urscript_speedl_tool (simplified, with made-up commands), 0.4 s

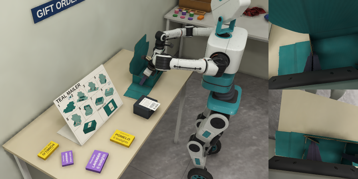R 188 1073 1652, 0 100 0, -41 0 -91, 0. L 58 1114 1503, -37 91 17, 42 0 91, 2. Base. Camera 1135, 0 62 79, 100 0 0

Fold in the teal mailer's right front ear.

right: speedl(in_tool([-0.061, -0.159, -0.002, 0.00, 0.00, 0.00]), a=5)
right: rq_move(255)
left: speedl(in_tool([0.000, 0.000, 0.000, 0.00, 0.00, 0.00]), a=5)
left: rq_move(255)
set_base([0.000, 0.000, 0.000])
